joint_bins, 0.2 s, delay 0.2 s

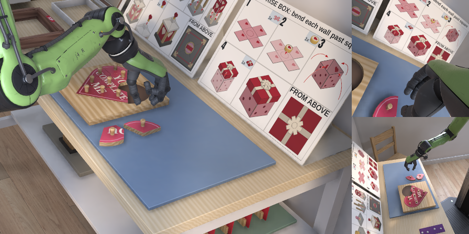R joints -14 28 112 -71 49, 403 -340 105, 0 0 -100, 81 -58 0, 20, tips 15 29 125, 24 65 126, 7 64 125, -10 40 66. Torso joints 831. Base. Camera -519 -1012 795, 71 45 -54, 58 -81 9

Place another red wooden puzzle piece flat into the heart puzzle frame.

123 125 121 157 81 55 128 128 128 128 128 128 128 128 128 128 128 128 128 128 128 128
